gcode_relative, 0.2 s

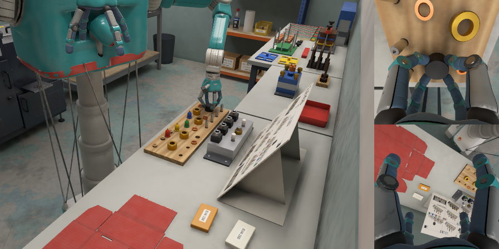R 416 -199 1242, 0 0 -100, 0 100 0, 126, tips 0 -73 123, 72 0 123, 0 72 123, -72 0 123. L 287 403 843, 0 0 -100, -48 -88 0, 34, tips 0 25 123, 24 0 123, 0 -23 124, -24 0 123. Base. Camera 1009 -571 1434, -57 65 -50, 73 68 6

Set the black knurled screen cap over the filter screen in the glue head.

T2 G91 G1 X0.0 Y-0.4 Z3.9 A0.0 B0.0 C6.8 S17.5
T2 M100 (thumb) 0.0 -6.0 -2.6
T2 M100 (index) -8.2 0.0 -4.4
T2 M100 (middle) 0.0 8.4 -4.1
T2 M100 (ring) 8.4 0.0 -3.8
